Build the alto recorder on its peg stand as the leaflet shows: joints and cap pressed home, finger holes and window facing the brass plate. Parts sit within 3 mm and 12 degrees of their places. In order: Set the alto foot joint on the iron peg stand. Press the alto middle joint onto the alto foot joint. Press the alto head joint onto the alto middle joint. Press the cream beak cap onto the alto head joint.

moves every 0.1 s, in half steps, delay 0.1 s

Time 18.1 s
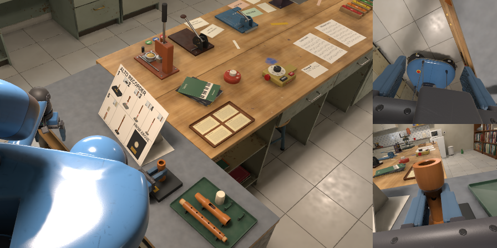C545 R491829502574504567567500426024e453790391 L373802515500600500600500510094e359761438

R500526498
R500520498
R500514500
R500508500
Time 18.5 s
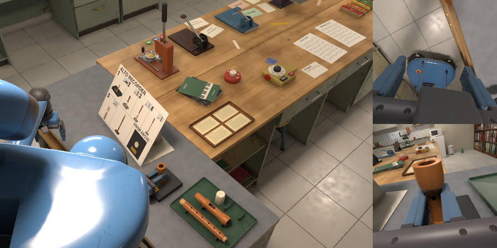C545 R491835502574504567567500426024e453789395 L373802515500600500600500510094e359761438

hold
hold
R500502498500500500534
R500500498
hold
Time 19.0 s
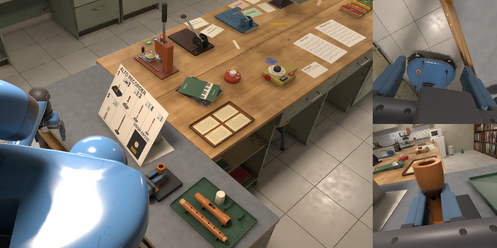C545 R491835502574504567567500426024e453789396 L373802515500600500600500510094e359761438

hold
hold
hold
hold
